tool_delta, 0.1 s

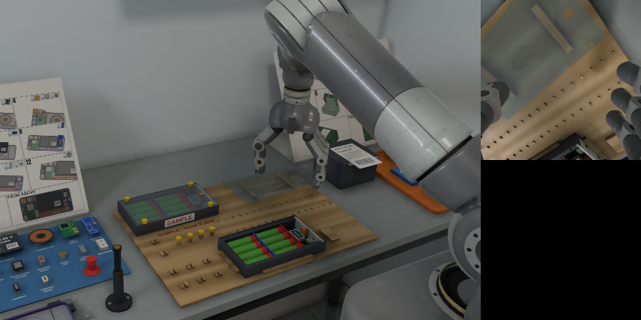R 162 638 1168, 2 100 0, 98 -2 -21, 111, tips 0 -68 176, 30 66 179, 0 66 178, -30 66 178. Camera 720, 3 47 88, 100 -7 0

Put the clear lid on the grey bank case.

R527491503500499543501t500500500i500500500m500500500r500500500
